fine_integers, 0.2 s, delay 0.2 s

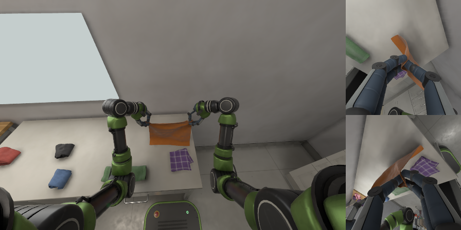R 537 -133 1049, 6 39 -92, -66 -68 -33, 0, tips 0 -7 146, 12 5 147, -12 3 147. L 543 128 1050, 12 -17 -98, 73 -65 20, 0, tips 0 8 146, 12 -1 147, -12 -2 147. Base. Head -3 49. Camera 112 -4 1600, 66 -3 -75, -5 -100 0
53737,-13323,104902,-25610,9782,1264,0,0,-687,14612,1151,467,14696,-1152,347,14728,54339,12754,104953,26821,11896,530,0,0,807,14583,1152,-85,14673,-1151,-218,14736,0,0,0,-495,8492

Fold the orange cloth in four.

57521,-13421,102575,-25666,10163,1496,0,0,854,13879,1152,-632,14178,-1151,-872,14163,58147,12634,102604,26782,12335,371,60,0,-667,13900,1151,1018,14145,-1151,1005,14098,-6,2,0,-513,8511
